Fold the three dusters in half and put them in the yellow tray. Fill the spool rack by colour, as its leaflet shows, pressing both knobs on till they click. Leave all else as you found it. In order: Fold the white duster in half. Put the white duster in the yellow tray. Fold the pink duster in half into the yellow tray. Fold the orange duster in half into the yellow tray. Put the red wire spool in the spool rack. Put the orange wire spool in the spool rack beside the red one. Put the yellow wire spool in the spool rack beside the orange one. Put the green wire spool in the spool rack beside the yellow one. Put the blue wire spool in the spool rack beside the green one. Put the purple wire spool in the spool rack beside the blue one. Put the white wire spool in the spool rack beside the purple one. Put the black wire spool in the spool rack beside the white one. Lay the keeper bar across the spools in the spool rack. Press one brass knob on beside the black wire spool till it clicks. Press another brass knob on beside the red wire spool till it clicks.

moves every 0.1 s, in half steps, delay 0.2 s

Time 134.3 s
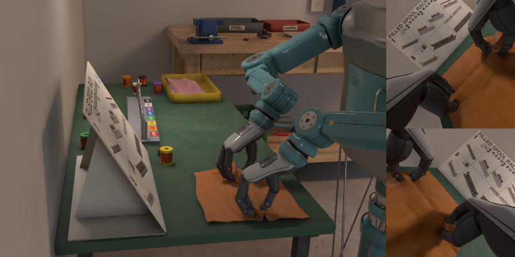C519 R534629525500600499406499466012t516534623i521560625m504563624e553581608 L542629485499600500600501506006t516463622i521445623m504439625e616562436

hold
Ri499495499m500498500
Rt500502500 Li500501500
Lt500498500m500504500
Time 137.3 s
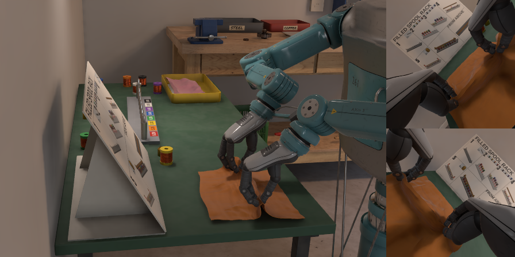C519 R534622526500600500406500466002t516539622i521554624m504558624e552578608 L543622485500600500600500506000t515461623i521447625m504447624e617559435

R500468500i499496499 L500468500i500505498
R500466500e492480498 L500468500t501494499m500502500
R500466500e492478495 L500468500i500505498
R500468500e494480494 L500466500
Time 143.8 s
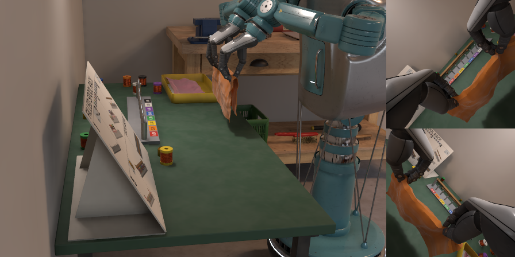C519 R525587653500600500406500467000t515539623i522552625m504553624e537554730 L533586613500600500600500505000t515460624i522447625m505448625e607545557

B496475500
B497482500
B499490500
hold
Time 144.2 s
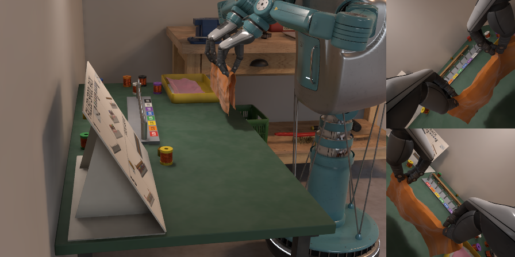C519 R524586666500600500406500467000t515539623i522552625m504553624e536554744 L532586626500600500600500505000t515460624i522447625m505448625e606545572

hold
hold
hold
hold
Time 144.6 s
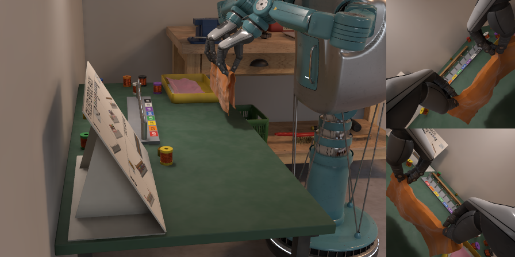C519 R524587667500600500406500467000t515539623i522552625m504553624e536554747 L532586627500600500600500505000t515460624i522447625m505448625e606545575

hold
hold
hold
hold
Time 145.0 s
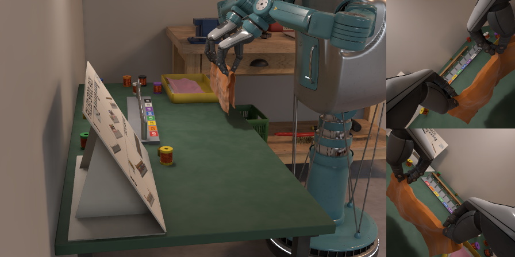C519 R524586667500600500406500467000t515539623i522552625m504553624e536554747 L532586627500600500600500505000t515460624i522447625m505448625e606545575

hold
hold
hold
hold
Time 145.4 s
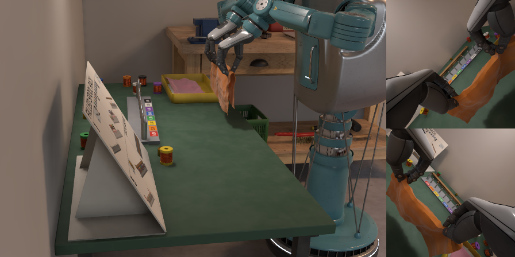C519 R524586667500600500406500467000t515539623i522552625m504553624e536554747 L532586627500600500600500505000t515460624i522447625m505448625e606545575

R501500509 L501500509
R501500521 L501500521
R501500532501500497500 L501500532501500497500
R502500541e492490540 L500500542
R503500550501500497500e490480553 L503500550501500497500
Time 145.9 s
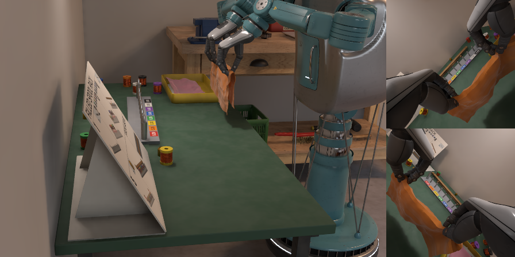C519 R524586669500600500406500467000t515539623i522552625m504553624e535554749 L532586629500600500600500505000t515460624i522447625m505448625e605545575

R501500556501500497500e493484556 L503500554501500497500
R503500557501500494500 L503500557501500497500
R503502557 L503502557500500496500
R503502557502500496500 L504500559
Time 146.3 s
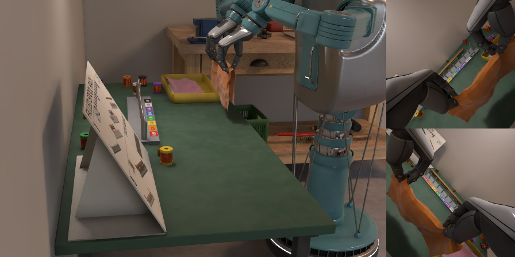C519 R524586679502600500406502467000t515539623i522552625m504553624e534552759 L532586639502600500600498506000t515460624i522447625m505448625e597544579

R503500557501500497500 L503500557501500497500
R501500556501500497500 L503500557502500496500
R501500556501500494500 L503502557e458490535
R503500557 L503502557501500497500
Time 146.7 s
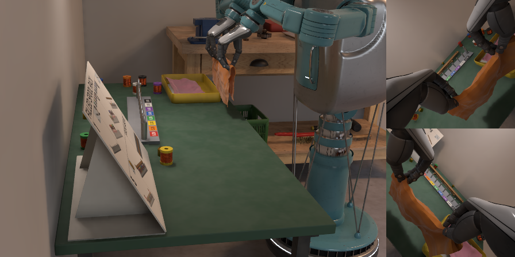C519 R525587691504600501406504467000t515539623i522552625m504553624e534553770 L533586651504600500600496505000t515460624i522447625m505448625e587544586

R503500557501500497500 L503500557501500497500
R503502557501500497500 L503500557501500497500
R501500556502500496500 L503500557501500497500
R504500556502500496500e520494558 L503500557501498497500
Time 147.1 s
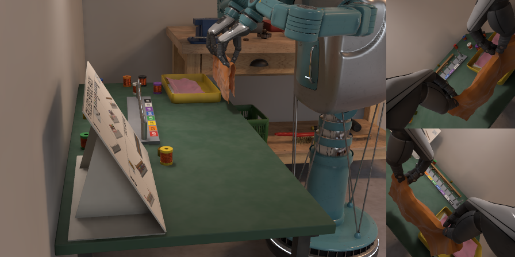C519 R526587703507600501406507467000t515539623i522552625m504553624e536554782 L534587663507600501600493506000t515460624i522447625m505448625e578543594

R503500557500500496500e524492558 L504500556501500497500
R503500557500500496500 L504500556502500496500
R501502556502500496500 L503500557501500494500
R501500556502500496500 L503500557
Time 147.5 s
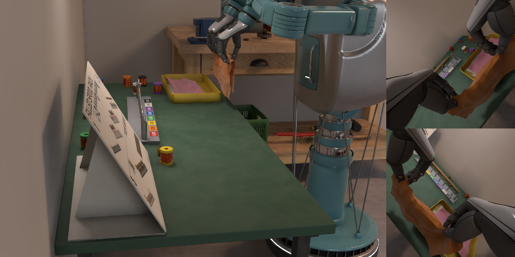C519 R526587715509600501406509467000t515539623i522552625m504553624e541553795 L535587675509600501599491506000t515460624i522447625m505448625e570542604

R503500557t501508498 L503500557501500497500
R503500557501500497500 L503500557
R504502556500498496500 L503502557501500497500e479492553
R503500557 L503502557501500497500
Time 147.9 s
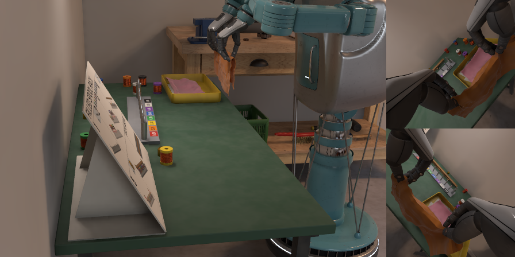C519 R527587727512599502406512467000t515539623i522552625m504553624e547553806 L535587687512599502599488506000t515460624i522447625m505448625e564542615

R503500557502500496500 L503500557501500497500
R501500556502500496500 L504500556501500497500
R501502556 L503502554502500496500
R504506556500500496500 L501506556
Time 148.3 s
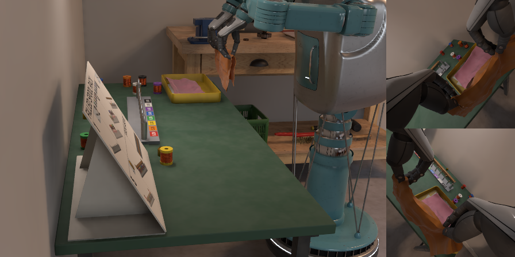C519 R528587739514599502407514466000t515539624i522553625m504553624e556552817 L536587700514599502599486506000t515460624i522447625m505448625e560541627

R503512554501500494500 L503512554501500497500
R503526543 L505526542e496498543
R501540528 L503540528e498502527
R493546511 L491546512
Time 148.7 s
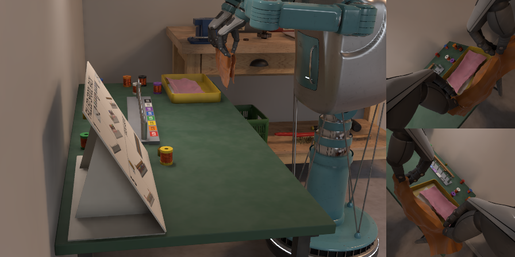C519 R529588751517599503407517466000t515539624i522553625m504553624e567550826 L537588711516599503598483506000t515460624i522447625m505448625e558542638

R479546501 L477546500
R463538493 L461536491
R453526489 L455526488
R456516490 L456518490
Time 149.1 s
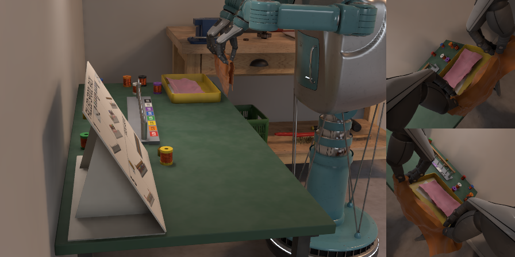C519 R527597754517598503408518466000t515539624i522553625m504553624e571552828 L535597715517599503598483506000t515460624i522447625m505448625e557545641

R461512491 L461512491
R471510495 L471508495
R479508497 L481508495
L490504499
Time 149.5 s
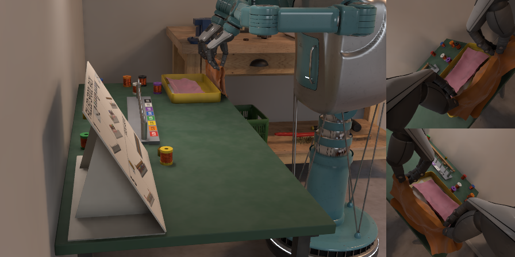C519 R518602752518598503408518466000t515539624i522553625m504553624e565555825 L526601713517599503598483506000t515460624i522447625m505448625e558547641

R496500498
L500500500
hold
hold
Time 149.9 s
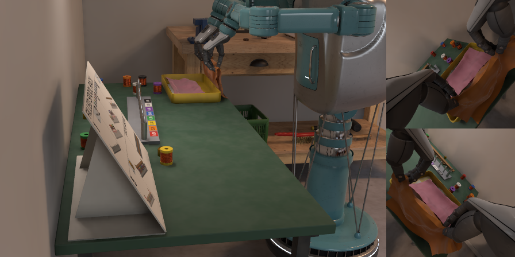C519 R515603752517598503408518466000t515539624i522553625m504553624e564556823 L523602712517599503598483506000t515460624i522447625m505448625e558548641

hold
R494500499498500501500 L493500497
R489502497499500503500 L488502496
R481504493499500503500 L481504493499498503500
R478504490499500503500 L478504490
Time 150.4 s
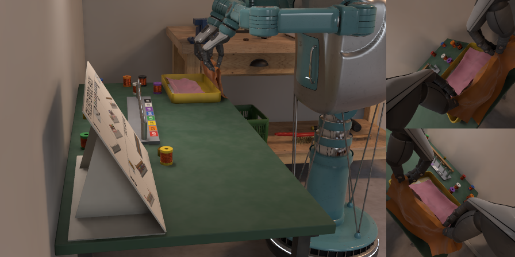C519 R514603752517599503407517466000t515539624i522553625m504553624e564556823 L523602712517599503598483506000t515460624i522447625m505448625e558548641

R472504489499500506500 L471504487499500506500
R469506488499500506500 L468506487e501496497
R468506489499500506500 L468508487499500506500
R467506488499500506500 L467506488
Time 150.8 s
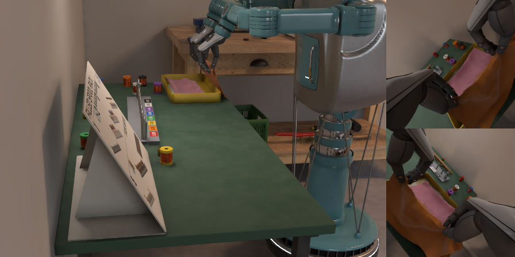C519 R509603749514599502407514466000t515539624i522553625m504553624e561557821 L517604710514599502599486507000t515460624i522447625m505448625e558549640

R468508489499500506500 L468508489499500506500
R466510491500500507500 L469510491500500507500e500516500
R467512492500500507500 L469512491500500507500e501526502
R469512491499500506500 L467512492499500506500e502524503
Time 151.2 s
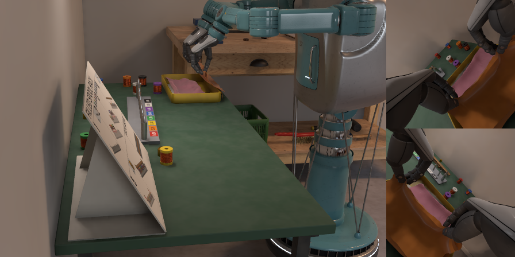C519 R502605747510599501407510466000t515539624i522553625m504553624e558559818 L510605707511599502599489507000t515460624i522447625m505448625e558549640

R470514493499500506500 L467514492499500506500e501514506
R468514494499500506500 L470516493499500506500
R468516494500500507500 L470516493499500506500
R470518493500500507500 L470516493500500507500
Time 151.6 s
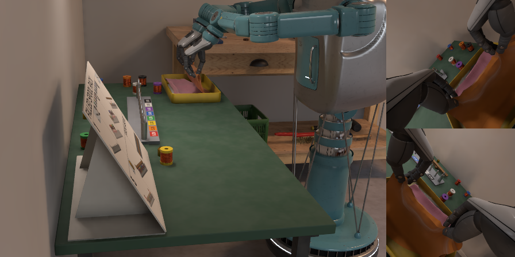C519 R495608746506600501406506466000t515539624i522553625m504553624e556561815 L503608706507600501600493507000t515460624i522447625m505448625e558553641

R472520494499500506500 L472520494500500507500
R474522495499500506500 L474524495499500506500
R476526496499500506500 L476526496499500506500
R479528497 L479526497e505530509
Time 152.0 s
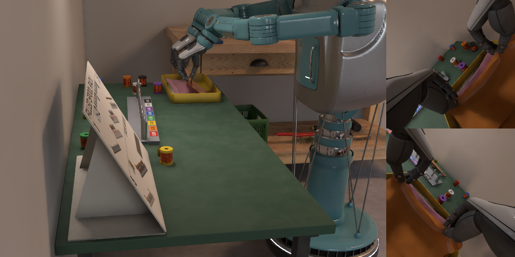C519 R489612744502600500406502466000t515539624i522553625m504553624e554563812 L497612704502600500600498507000t515460624i522447625m505448625e558555642

R483524496499502503500 L483526496
R488522496 L488524496
R492518498 L493518497
R496514500 L494512499
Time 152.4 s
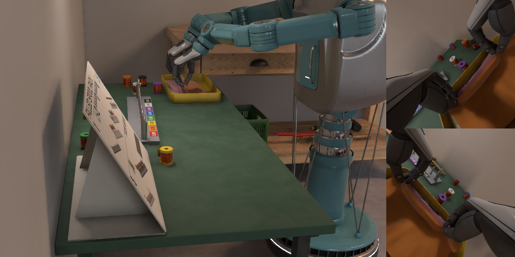C519 R484617743500600500406500466000t515539624i522553625m504553624e553566810 L493617703501600500600499507000t515460624i522447625m505448625e559560645

R497506499 L497508499
hold
L500500500
hold
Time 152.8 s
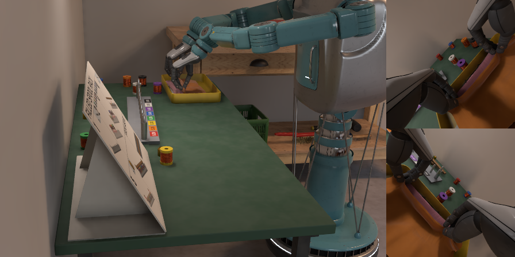C519 R483619743500600500406500467000t515539624i522553625m504553624e553568809 L492620703501600500600499507000t515460624i522447625m505448625e559562645

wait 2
R500500500500498500500 L503500501500498500500
R499502503500496500500 L505502504500496500500
R499502503500494500500 L508502505500494500500
R498504504500492500500 L510504505500492500500
R498504504500490500500 L511504507500492500500
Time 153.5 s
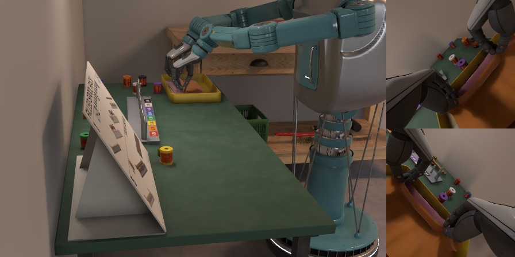C519 R483619743500600500406500465000t515539624i522553625m504553624e553567809 L492620703500600500600500509000t515460624i522447625m505448625e559562646

R498504504500490500500 L514504508500490500500
R499502506500490500500 L514502508500490500500
R498502504500490500500e500490504 L512504509500490500500
R498502504500492500500 L512504509500492500500
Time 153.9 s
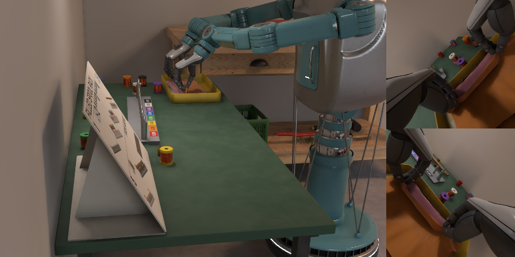C519 R483620744500600500409500459000t515539624i522553625m504553624e553567809 L495620705500600500599500515000t515460624i522447625m505448625e559563647

R498502504500494500500 L510504505500492500500
R499504503500494500500 L507502503
L505502504500496500500
R498500501500498500500
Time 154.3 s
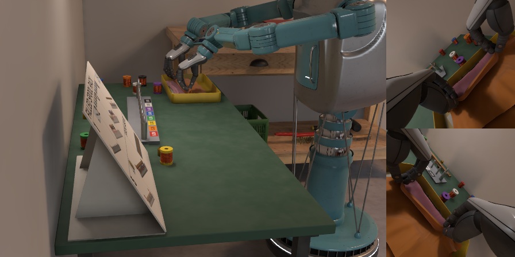C519 R483620745500600500411500454000t515539624i522553625m504553624e553566810 L497621706500600500598500521000t515460624i522447625m505448625e560563649

R500500500
hold
hold
hold
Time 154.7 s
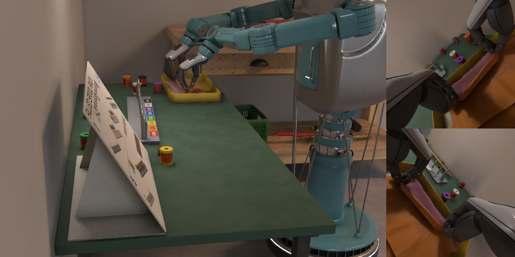C519 R482621745500600500412500452000t515539624i522553625m504553624e553566810 L498621707500600500597500523000t515460624i522447625m505448625e560564649

L496500498500502500500
R499500498500502500500 L493498497
R501500497500506500500 L490498495500504500500
R501500497500508500500 L484498493500508500500
R501500497500508500500 L480498491500508500500
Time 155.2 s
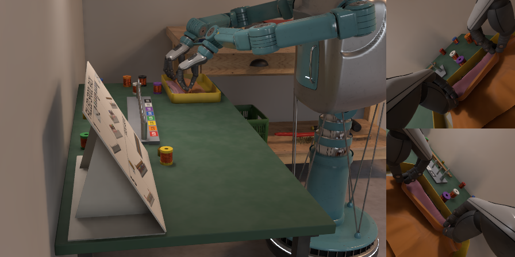C519 R482621745500600500412500453000t515539624i522553625m504553624e553566810 L497621706500600500598500522000t515460624i522447625m505448625e560563649

R501498494500508500500 L480498491500508500500
R501498494500508500500 L483498492500508500500
R501500497500506500500 L486498492500506500500
R499500498500504500500 L490498495500504500500
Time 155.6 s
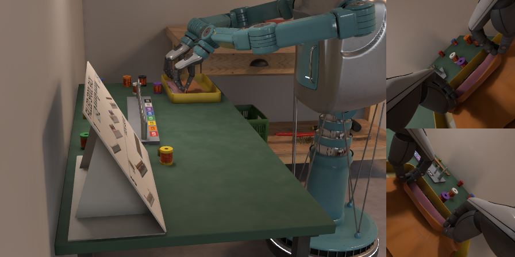C519 R483621744500600500409499458000t515539624i522553625m504553624e553566809 L493621705500600500599500516000t515460624i522447625m505448625e560563649

R499500498500504500500 L492500498500504500500
L494500499
hold
hold
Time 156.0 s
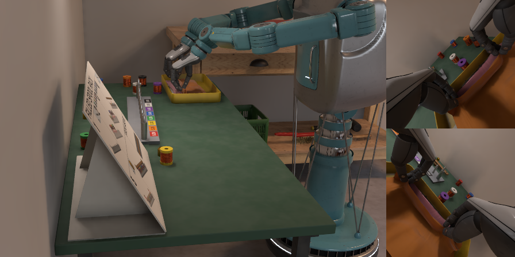C519 R483621743500600500408500461000t515539624i522553625m504553624e552567809 L491621704501600500599499512000t515460624i522447625m505448625e560563648

Li499507498
Rt500503499i499498499m500502500 Lt500497499i499503499m500498500
Rt500495500i499506500m500508501 Lt500505500i499494500m499492501
Rt500490501i500512500m500511501 Lt500510501i499488500m500487501
Rt500488501i500512500 Lt500512501i500487500
Rt500492500m500505500 Lt500508500i500492500m500493500
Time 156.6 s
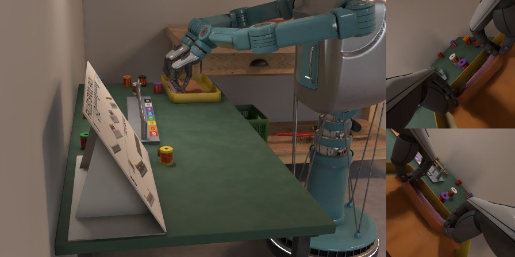C519 R483621743500600500408500461003t515538624i521555625m504558625e552567809 L491621704501600500599499512003t515462624i521445625m504444625e560563648

Rt500497500i500503500 Lt500503500
hold
hold
hold
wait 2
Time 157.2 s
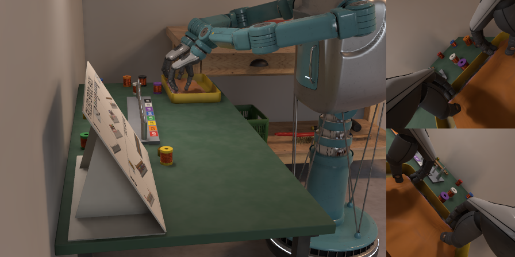C519 R483621743500600500408500461022t515528624i521565625m504565625e552567809 L491621704500600500599499512022t515471624i521435625m504435625e560563648

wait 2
R500498500 L500498500
R500492500 L500492500
R500484500 L500484500
R503476501 L500476500
R503468501 L500468500
R500460500 L500462500
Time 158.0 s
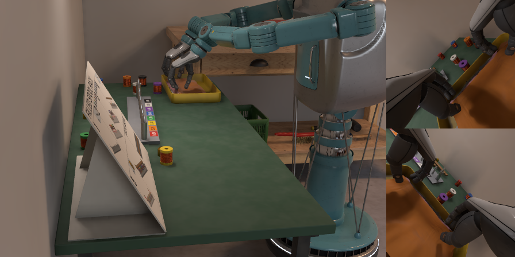C519 R483618743500600500408499461022t515528624i521565625m504565625e552566809 L491618704500600500599500512022t515471624i521435625m504435625e559562648

R498458501 L500458500e494472494
R500462500 L500460500
R500468500 L501468502
R499476498 L502476499
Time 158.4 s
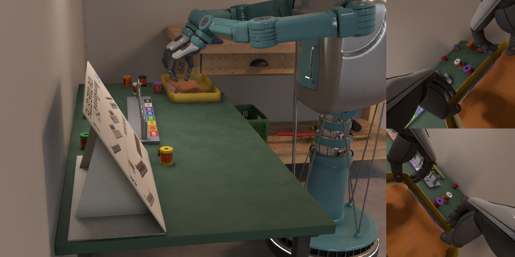C519 R483610744500600500408499462022t515528624i521565625m504565625e552564810 L491610704500600500599500512022t515471624i521435625m504435625e559558647

R500484500 L502484499
R499490498 L500492500
R500496500
hold
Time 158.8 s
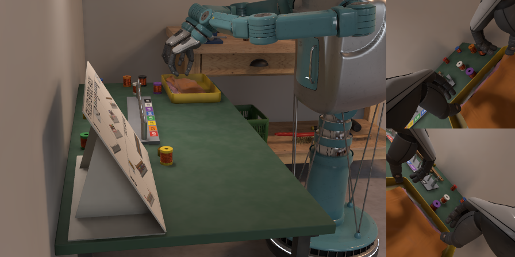C519 R483606743500600500408499461022t515528624i521565625m504565625e552562810 L491606704500600500599500512022t515471624i521435625m504435625e558555646

L500500500
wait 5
R497500502500502500500t500495500i500505500m500506500 L508500486500498500500t500506500i500495500m500495500
R495500503500504500500t500489500i500511500m500511500 L516500469t500511500i500489500m500489500
R490498504500506500500t500486500i500514500m500514500 L527500448500496500500t500514500i500486500m500487500
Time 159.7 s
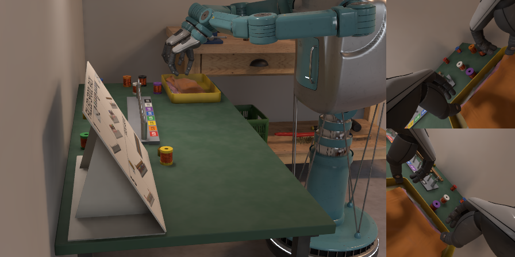C519 R483606743500600500408500461022t515528624i521565625m504565625e551562810 L491606704500600500599499512022t515471624i521435625m504435625e558555646

R489498505501508502500i500510500 L534498434500494500500m500490500
R485498507499510503500 L542498420500492500500e515496413
R485498507499512503500 L545498413500490500500e521494409
R484496508499512503500 L548500411499490498500e527498410
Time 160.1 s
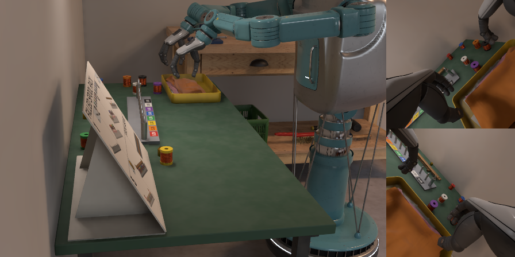C519 R481605744499600500406499465047t515516624i521578625m504578625e551562809 L496606694500600500599500515047t515484624i521422625m504422625e559556634

R484496508500512500500 L548500411499492498500e532500414
R484496508500512500500 L548500411499492498500e539498415
R485496507501512502500 L547498409499490498500e544498419
R485496507499512503500 L547500409501490497500e549498420
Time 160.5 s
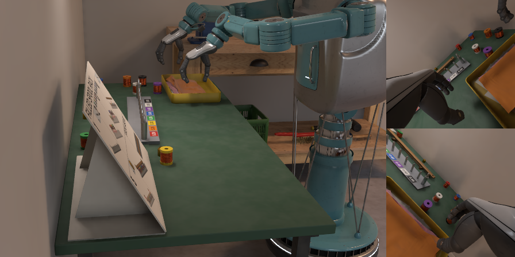C519 R478605746498600499404498473051t515514624i521580625m504580625e550562808 L506605676500600500598500522051t515486624i521420625m504420625e564555615

R484498508499512503500 L547498409500492500500e556496423
R484496508499512503500 L548498411500492500500e561496427
R484496508501512502500 L548498411499492498500e564494432
R484496508501512502500 L548500411499490498500e569494436
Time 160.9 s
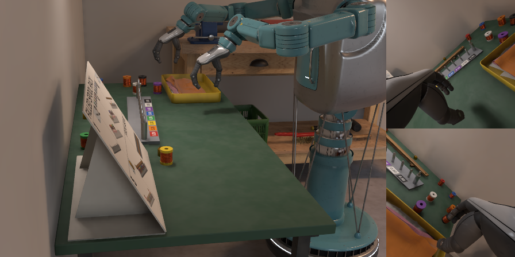C519 R474604748497600499402497482051t515514624i521580625m504580625e549562807 L516605657500600500596500528051t515486624i521420625m504420625e575555598

R484498508501512502500 L547500409499490498500e575492439
R485496507499512503500 L548500411500492500500e581492445
R485496507499512503500 L548500411500492500500e586490449
R484498508500512500500 L548500411499492498500
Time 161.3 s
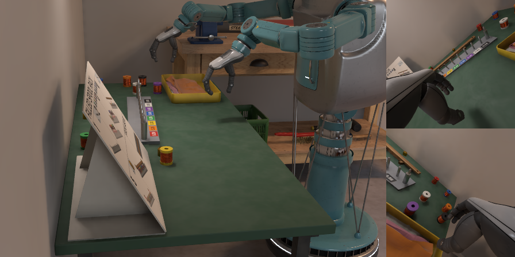C519 R471603749496600500401496491051t515514624i521580625m504580625e548562805 L526605638500600500594500534051t515486624i521420625m504420625e590553584

R484498508500512500500 L546498411499490498500
R484496508499512503500 L546498411500490500500
R486496508499512503500 L547498412500492500500
R487498506501510502500 L542500424500494500500
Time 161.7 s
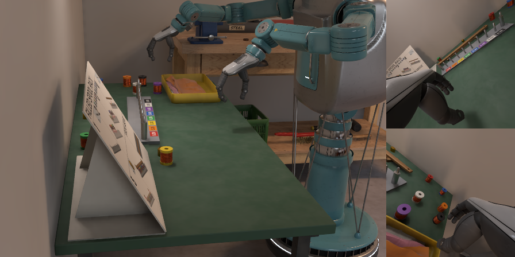C519 R467603751495600500400495499051t515514624i521580625m504580625e546562803 L536605619500600500592500540051t515486624i521420625m504420625e609551574

R487498506501508502500 L535500436500494500500
R490498504500508500500 L526500451499494498500
R493498504 L518498465
L508500483500498500500
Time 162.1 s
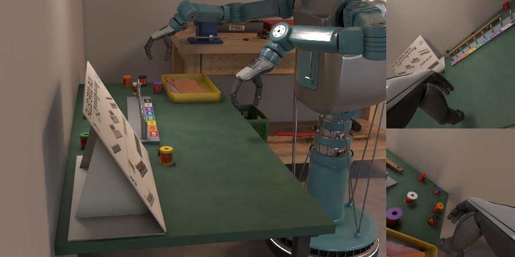C519 R464602752493600501400493507051t515514624i521580625m504580625e545562801 L545604603499600500590501544051t515486624i521420625m504420625e627549570

hold
L500500500
hold
hold
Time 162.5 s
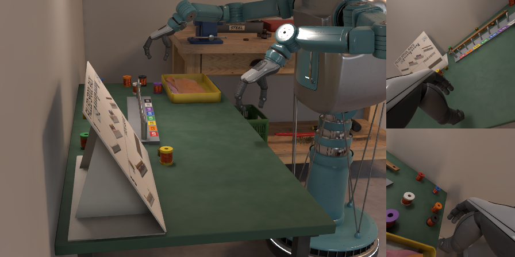C519 R464602753494600501401494509051t515514624i521580625m504580625e545562800 L547604598500600500589500546051t515486624i521420625m504420625e631548570

B502502500
B509508500
B518516500
B527524500
B535530500
B541536500
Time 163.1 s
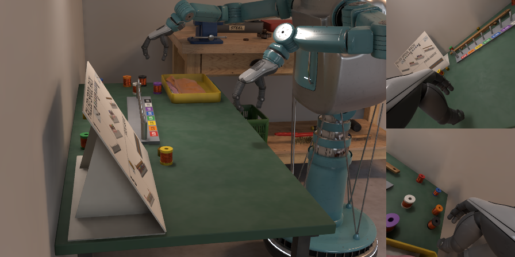C519 R461602749494600501401494509051t515514624i521580625m504580625e542561796 L545604595499600500589501546051t515486624i521420625m504420625e628548566

B545539500
B547541500
B547542501
B545540501
